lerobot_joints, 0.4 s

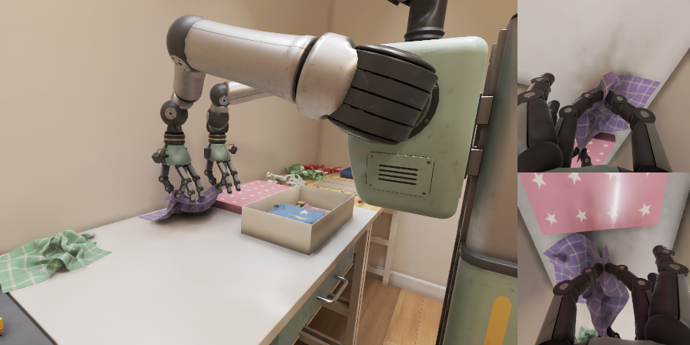R joints 109 8 -124 67 -69 29 -32, 645 -104 107, 0 -1 -100, -100 1 0, 0, tips 0 -9 145, 23 78 145, 0 8 147, -23 77 145. L joints 108 4 -123 61 -71 31 -21, 653 76 112, 0 0 -100, 98 21 0, 0, tips 0 10 145, 23 -78 145, 0 -6 147, -23 -78 145. Torso joints 649. Base. Camera -10 644 352, 53 -82 -19, -83 -55 5
{"right_j1.pos": 109.5, "right_j2.pos": 8.4, "right_j3.pos": -123.9, "right_j4.pos": 66.8, "right_j5.pos": -69.2, "right_j6.pos": 29.0, "right_j7.pos": -31.6, "right_grip.pos": 0, "right_thumb_x.pos": 0.0, "right_thumb_y.pos": -8.8, "right_thumb_z.pos": 145.1, "right_index_x.pos": 23.0, "right_index_y.pos": 77.9, "right_index_z.pos": 145.4, "right_middle_x.pos": 0.0, "right_middle_y.pos": 8.2, "right_middle_z.pos": 146.6, "right_ring_x.pos": -23.0, "right_ring_y.pos": 77.2, "right_ring_z.pos": 145.0, "left_j1.pos": 108.1, "left_j2.pos": 4.2, "left_j3.pos": -122.6, "left_j4.pos": 60.7, "left_j5.pos": -70.9, "left_j6.pos": 30.6, "left_j7.pos": -21.1, "left_grip.pos": 0, "left_thumb_x.pos": 0.0, "left_thumb_y.pos": 9.7, "left_thumb_z.pos": 144.9, "left_index_x.pos": 23.0, "left_index_y.pos": -77.6, "left_index_z.pos": 144.8, "left_middle_x.pos": 0.0, "left_middle_y.pos": -6.2, "left_middle_z.pos": 147.0, "left_ring_x.pos": -23.0, "left_ring_y.pos": -77.6, "left_ring_z.pos": 144.9, "t1.pos": 649.1, "forward.pos": 0.0, "left.pos": 0.0, "turn_left.pos": 0.0}

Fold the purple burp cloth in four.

{"right_j1.pos": 114.2, "right_j2.pos": 9.6, "right_j3.pos": -122.4, "right_j4.pos": 69.2, "right_j5.pos": -72.7, "right_j6.pos": 31.5, "right_j7.pos": -32.8, "right_grip.pos": 0, "right_thumb_x.pos": 0.0, "right_thumb_y.pos": 6.5, "right_thumb_z.pos": 137.5, "right_index_x.pos": 23.0, "right_index_y.pos": 78.0, "right_index_z.pos": 144.9, "right_middle_x.pos": 0.0, "right_middle_y.pos": -14.8, "right_middle_z.pos": 134.5, "right_ring_x.pos": -23.0, "right_ring_y.pos": 77.6, "right_ring_z.pos": 144.8, "left_j1.pos": 113.7, "left_j2.pos": 7.9, "left_j3.pos": -121.0, "left_j4.pos": 66.3, "left_j5.pos": -74.0, "left_j6.pos": 32.5, "left_j7.pos": -19.2, "left_grip.pos": 0, "left_thumb_x.pos": 0.0, "left_thumb_y.pos": -5.2, "left_thumb_z.pos": 138.0, "left_index_x.pos": 23.0, "left_index_y.pos": -78.4, "left_index_z.pos": 144.7, "left_middle_x.pos": 0.0, "left_middle_y.pos": 17.8, "left_middle_z.pos": 134.1, "left_ring_x.pos": -23.0, "left_ring_y.pos": -77.3, "left_ring_z.pos": 145.1, "t1.pos": 649.3, "forward.pos": 0.0, "left.pos": -0.2, "turn_left.pos": 0.0}
